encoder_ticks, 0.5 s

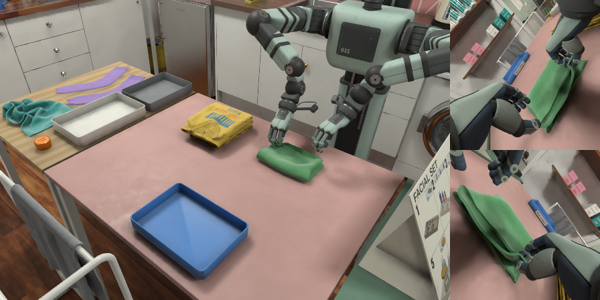R joints 99 21 61 107 52 42 -16, 529 -63 831, 13 1 -99, 99 10 13, 4, tips 13 34 102, 18 50 105, 4 50 105, -11 47 102. L joints 108 34 58 117 39 37 -35, 520 85 881, 17 -6 -98, -94 30 -18, 33, tips 12 -17 104, 18 -62 105, 3 -62 105, -11 -63 102. Torso joints 700. Base. Camera 1429 415 1534, -63 -51 -59, -63 78 0
3179,2284,2743,3260,2642,2526,1865,4,13,34,102,18,50,105,4,50,105,-11,47,102,3279,2429,2707,3379,2487,2470,1648,33,12,-17,104,18,-62,105,3,-62,105,-11,-63,102,700,0,0,2048

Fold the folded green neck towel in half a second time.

3183,2287,2737,3278,2637,2563,1871,0,13,42,99,17,43,103,4,46,103,-11,46,102,3279,2429,2707,3380,2487,2470,1648,33,12,-17,104,18,-62,105,3,-62,105,-11,-63,102,700,0,0,2048
